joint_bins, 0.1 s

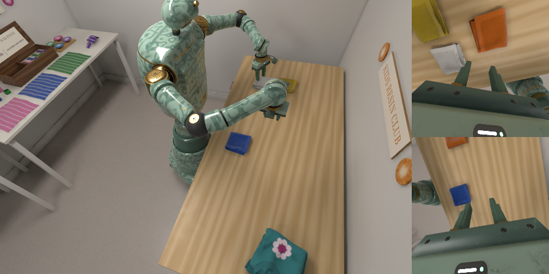R joints 94 40 -74 79 -115 111 100, 549 -195 1155, 3 34 -94, 100 -8 1, 40. L joints 75 60 -82 117 105 -102 59, 422 274 982, 9 1 -100, -49 -87 -5, 41. Torso joints 389. Base. Camera 562 -883 1894, -27 54 -80, 94 34 -8

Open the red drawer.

128 128 128 128 128 128 128 94 121 140 129 134 120 138 114 96 128 128 128 128
